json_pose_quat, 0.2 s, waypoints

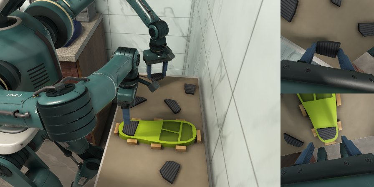R 388 -23 122, 0 1 -100, -3 -100 -1, 77. L 463 261 79, 1 0 -100, -90 -44 -1, 59. Base. Camera 498 -590 683, -10 76 -64, 99 12 -1
{"right": {"position": [0.388, -0.023, 0.122], "rotation": [0.003, -1.000, 0.015, 0.000], "gripper": 0.077}, "left": {"position": [0.463, 0.261, 0.079], "rotation": [0.001, -0.849, 0.528, -0.003], "gripper": 0.059}, "base": [0.000, 0.000, 0.000]}

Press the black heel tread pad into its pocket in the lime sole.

{"right": {"rotation": [0.003, -1.000, 0.013, 0.000]}, "left": {"position": [0.463, 0.262, 0.078], "rotation": [0.001, -0.849, 0.529, -0.002], "gripper": 0.053}, "base": [0.000, 0.000, -0.072]}
